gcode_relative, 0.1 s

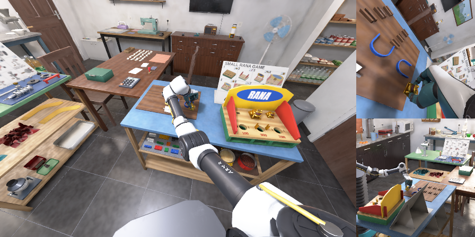R 667 -303 881, -21 -27 -94, 79 -61 0, 9, tips 15 29 124, 15 63 125, 6 44 65, -9 41 58, -21 39 53. Base. Head -17 41. Camera 119 -28 1375, 66 -22 -72, -30 -95 3

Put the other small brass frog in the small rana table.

G91 G1 X0.0 Y0.0 Z0.0 A0.0 B0.0 C0.0 S0.0
M100 (middle) 0.0 1.0 -0.7
